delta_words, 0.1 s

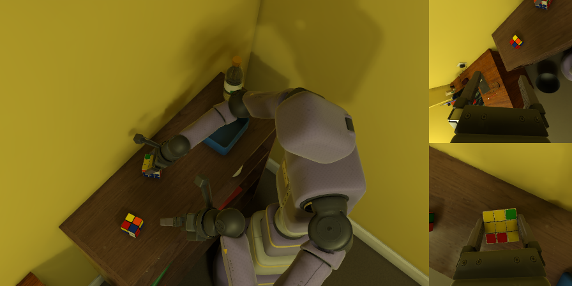R -132 1335 610, -53 85 7, 14 0 99, 57. L -31 1062 328, -65 72 22, 76 63 18, 68. Camera 2242, 5 89 46, 100 -5 0

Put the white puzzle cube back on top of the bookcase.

R right 0 open 11
